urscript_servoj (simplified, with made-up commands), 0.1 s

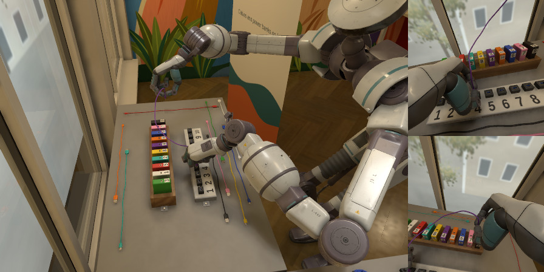R joints 102 50 -57 111 55 -75 71, 802 -149 238, 12 36 -93, 98 -16 6, 0, tips 22 47 134, 28 67 137, 9 55 79. L joints 80 43 -58 123 30 -78 83, 706 57 54, 12 -35 -93, -98 -17 -6, 0, tips 24 -46 133, 28 -68 136, 9 -56 78. Torso joints 370. Base. Camera 811 942 880, -12 -78 -61, -99 15 0
right: servoj([1.7812, 0.8683, -1.0020, 1.9439, 0.9555, -1.3139, 1.2473])
right: rq_move(255)
right: set_thumb([0.022, 0.047, 0.134])
right: set_index([0.028, 0.067, 0.137])
right: set_middle([0.009, 0.055, 0.079])
left: servoj([1.3953, 0.7581, -1.0084, 2.1493, 0.5209, -1.3567, 1.4466])
left: rq_move(255)
left: set_thumb([0.024, -0.046, 0.133])
left: set_index([0.028, -0.068, 0.136])
left: set_middle([0.009, -0.056, 0.078])
set_torso([0.370])
set_base([0.000, 0.000, 0.0000])

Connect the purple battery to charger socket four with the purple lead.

right: servoj([1.7814, 0.8673, -1.0023, 1.9419, 0.9555, -1.3136, 1.2464])
right: set_thumb([0.028, 0.072, 0.118])
right: set_index([0.033, 0.044, 0.120])
left: servoj([1.3860, 0.7575, -1.0120, 2.1437, 0.5113, -1.3473, 1.4463])
left: rq_move(254)
left: set_thumb([0.028, -0.071, 0.119])
left: set_index([0.033, -0.044, 0.119])
set_base([0.000, 0.000, -0.0001])
